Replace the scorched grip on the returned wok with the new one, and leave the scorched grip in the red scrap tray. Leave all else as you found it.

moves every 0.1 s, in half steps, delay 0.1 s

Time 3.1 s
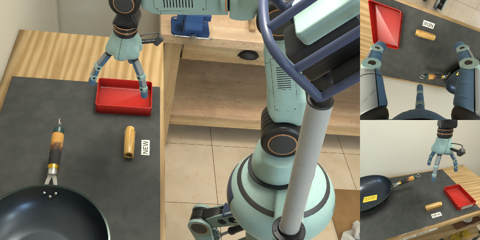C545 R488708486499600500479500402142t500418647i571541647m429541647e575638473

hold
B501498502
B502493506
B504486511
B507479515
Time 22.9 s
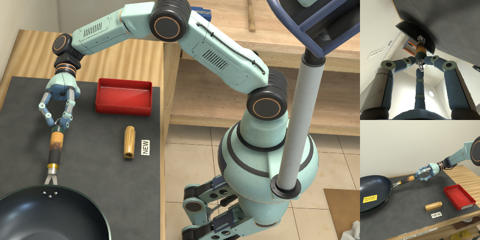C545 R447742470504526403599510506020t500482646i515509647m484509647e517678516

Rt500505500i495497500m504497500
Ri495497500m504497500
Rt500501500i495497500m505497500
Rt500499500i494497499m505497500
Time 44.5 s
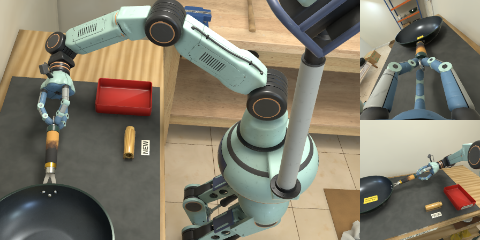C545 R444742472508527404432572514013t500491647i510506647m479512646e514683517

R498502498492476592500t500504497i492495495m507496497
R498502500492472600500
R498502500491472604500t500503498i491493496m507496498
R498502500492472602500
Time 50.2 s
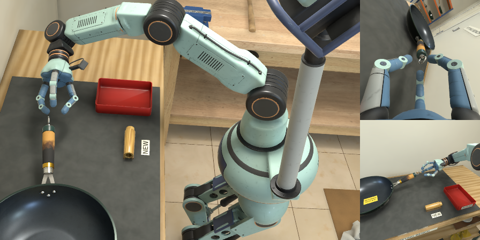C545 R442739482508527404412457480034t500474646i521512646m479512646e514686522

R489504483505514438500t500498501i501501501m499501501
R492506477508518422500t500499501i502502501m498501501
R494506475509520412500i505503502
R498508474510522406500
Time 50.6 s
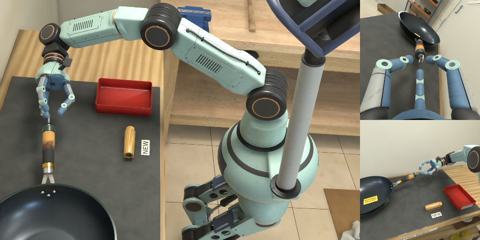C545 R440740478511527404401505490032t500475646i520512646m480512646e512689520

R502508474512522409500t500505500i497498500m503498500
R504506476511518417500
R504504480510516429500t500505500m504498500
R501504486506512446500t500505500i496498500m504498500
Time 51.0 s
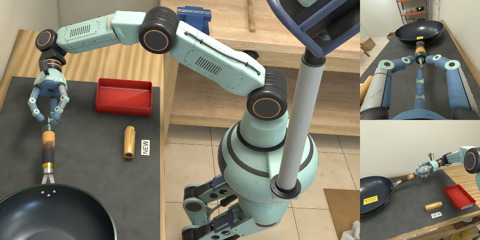C545 R441741472514526404424564506027t500479646i519511646m481511646e511691518

R501502492505508466500t500505500i496498500m504498500
R500502496503504484500t500505500i496498500m504498500
Rt500505500i496498500m504498500
Rt500505500i496498500m504498500
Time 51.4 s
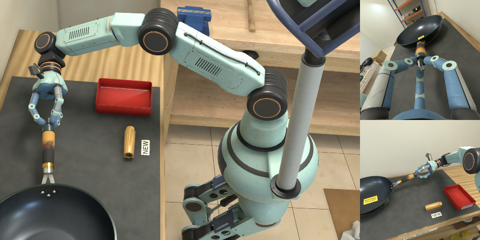C545 R441742471515526405440579512017t500485646i515509646m485509646e511691517

Rt500505500i496497500m504498500
Rt500505500i496497500m504498500
Rt500499500i496497500m504497500
R500500500500500502500i498499500m504497500
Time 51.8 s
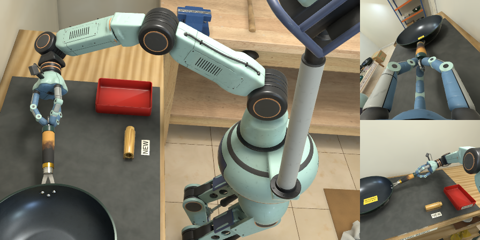C545 R441742471514526405440579512008t500489647i511506647m489506647e511691517

R500502500496494524500t500504498i496498498m504498498
R500502500492486549500t500512495i488493493m511494493
R500502500488478575500t500508497i493496495m507498495
R498502500486474595500m506499497
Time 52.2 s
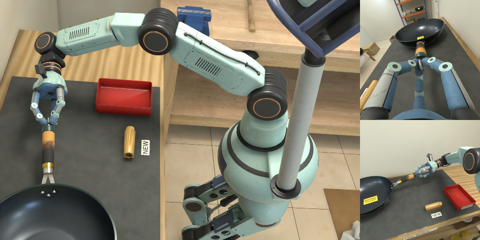C545 R441742471514526405421561505002t500493645i509506647m491502646e511691517

R498502500483472605500i495496497
R498502498483472605500t500503499
R498502498483470605500t500505498i495492497m509501496
R498500498485470607500i494490496m510501496
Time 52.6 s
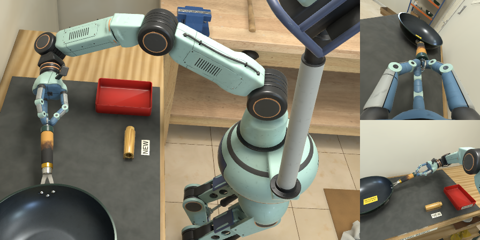C545 R440742471514526404402488482005t500493645i506511645m489499645e510692517

R498498498485472605500t500507497i494487495m512501495
R498498500483470607500t500507496i494485494m512502495
R496498502483470605500t500509495
R496496502486474601500t500513493m509501496
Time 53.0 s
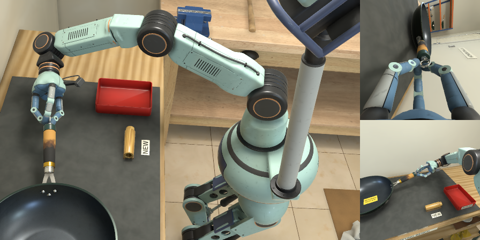C545 R440742471515526405445422470001t500490647i500510643m495498643e510693517

R498496502487480579500t500511494i494489495m510499495
R500498502492486551500t500512494i493490494m511498495
R500500500495490540500t500504501i503496504m500504504
R500500500495490536500t500504500i503496503
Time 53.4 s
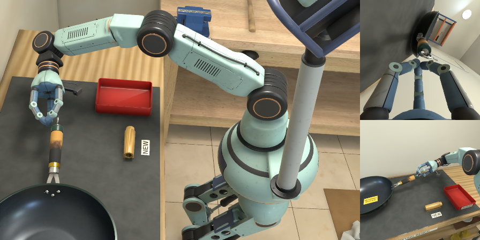C545 R439742471515526405496404473000t500492647i502507643m494499643e510693517

R500500500495490534500m502503502
R500500502495490538500t500505498i498497499
R500498502491484561500t500509496i493494496m508498496
R500496502487476585500t500507497i496495497m505499497
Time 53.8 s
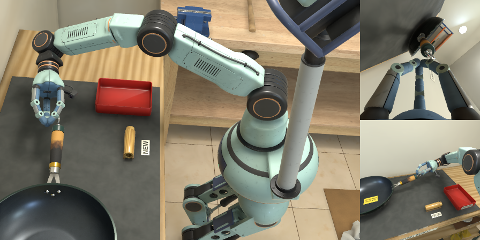C545 R439742472514527405527406478000t500492648i505505647m492503647e510693517

R500496502487478579500
R500498502491484557500
R500498504495492532500t500500498i502499499m500502499
R500498504t500486499i513505500m489508500
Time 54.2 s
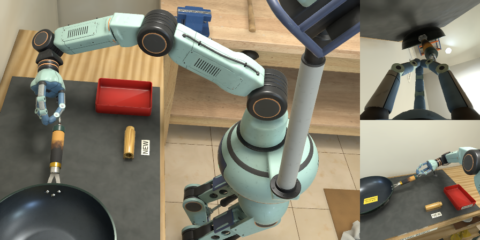C545 R439741472515527405572431492000t500493648i505505647m492503646e510693517

R500498502500500502500t500480499i522510500m481512501
Rt500477500i522512500m481512501
R500500500i520511500
R500500500500500498500i514509500m494504500
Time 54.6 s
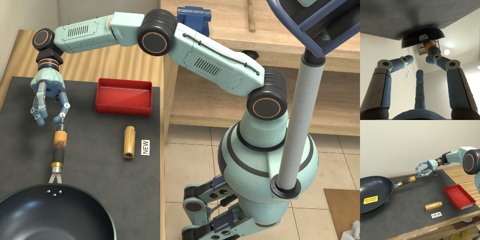C545 R439741473514527405574433492039t500472647i523513646m476514647e510693517

R500500500501506482500i510507500
R500502500505512462500
R502500500509518437500
R502500500513522417500i501502500
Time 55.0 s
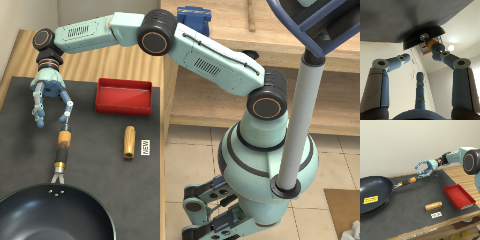C545 R439741473514527405558420486053t500468647i534519646m472516647e510693518

R502500500514524409500i499500501
R502502500514524407500i495497501
R502500500514524407500i494496501
R500500500516526407500
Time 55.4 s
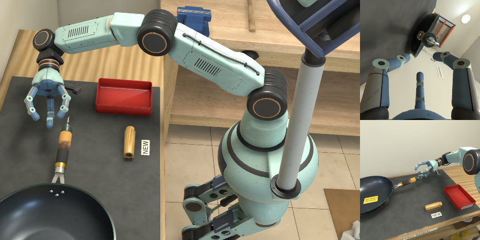C545 R440741473515526405492404472052t500468647i532519647m472516647e510693518

R500500500516526407500i497498500
R502500500514524409500
R502502500510520423500
R500502500509516445500
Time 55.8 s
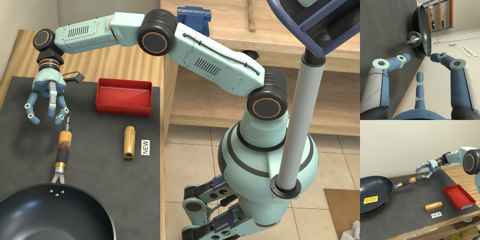C545 R440741473515526405429435471049t500468647i529517647m472516647e510692518

R500500500505508468500
hold
hold
hold
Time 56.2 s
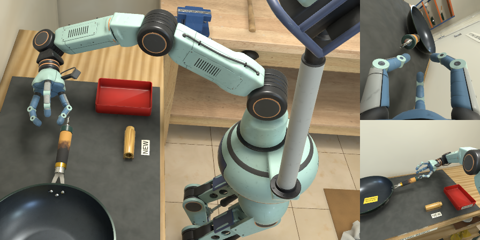C545 R440741473515526405417452473049t500468647i529517647m472516647e510693518

R500500504t500503499i497498499m503498499
R499498508t500510497i488493496m512493496
R497496512t500504499i495497499m504497499
R497496516t500511497i487492495m513492495
R498494522t500502500i498499500m502499500
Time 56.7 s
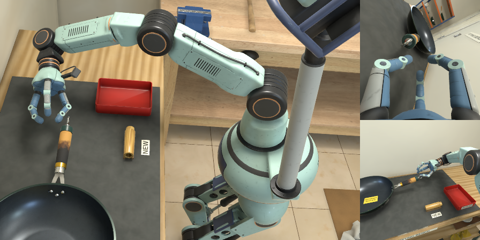C545 R439741474515526405417452473034t500474645i521512645m479512645e510693518

R496492524t500497501i504502502m496502502
R496494522t500494502i507504503
R497496518
R497496514
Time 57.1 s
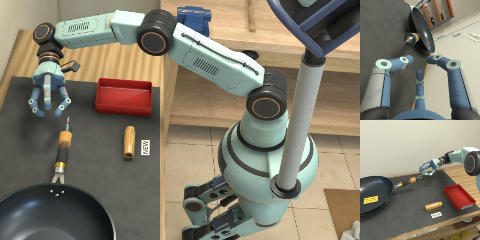C545 R439739479515526405417452473035t500474646i522513646m478512646e510695521

R499498508
R500500504
hold
hold
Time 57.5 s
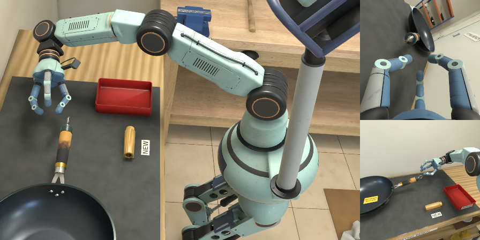C545 R439739481515526405417452473039t500473646i524514646m476514646e510696522

hold
R504500500503504488500t500502499i497498499m503498499
R508500499504510472500t500509497i489494495m512494495
R514500499508516452500t500503499i496498498m505498498
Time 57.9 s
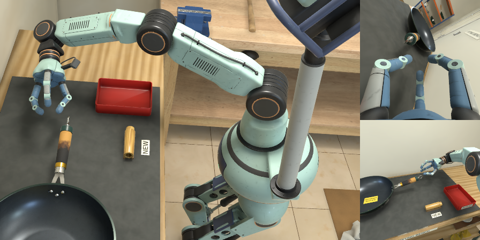C545 R439739481515526405413457475037t500473646i523513646m477513646e510695522

R518500499509520435500t500510497i488493495m513493495
R522500498513526417500t500500501i500500501m500500501
R526502498514528405500t500507498i492495497m508495497
R528502498512530401500t500493503i508505504m491505504
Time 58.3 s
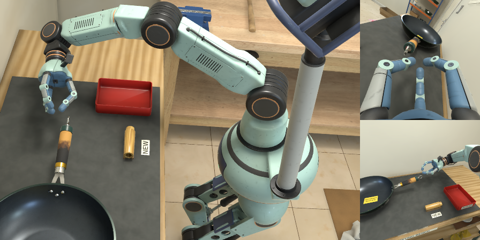C545 R443739481512526404401509490018t500481644i514508643m486508643e513689521

R528502498513532397500
R528500498512532399500i509505504
R528502498512530399500
R524502496510530399500
